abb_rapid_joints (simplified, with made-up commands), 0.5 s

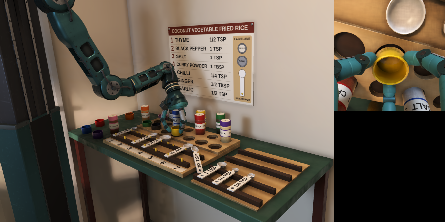R joints -54 18 83 -41 -104 -90, 368 276 57, 0 0 -100, -71 71 0, 41, tips 0 -28 152, 26 15 152, -24 14 152. Torso joints 811. Base. Camera 703 -850 479, -30 91 -28, 95 29 -7
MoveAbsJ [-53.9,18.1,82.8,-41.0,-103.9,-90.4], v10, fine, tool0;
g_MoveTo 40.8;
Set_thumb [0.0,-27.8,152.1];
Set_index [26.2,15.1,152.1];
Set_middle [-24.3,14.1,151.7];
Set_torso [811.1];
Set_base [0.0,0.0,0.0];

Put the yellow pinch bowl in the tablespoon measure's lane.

MoveAbsJ [-53.9,17.8,80.5,-40.6,-101.9,-88.6], v30, fine, tool0;
g_MoveTo 25.9;
Set_thumb [0.0,-13.8,146.4];
Set_index [9.3,3.2,144.2];
Set_middle [-8.2,4.5,144.3];
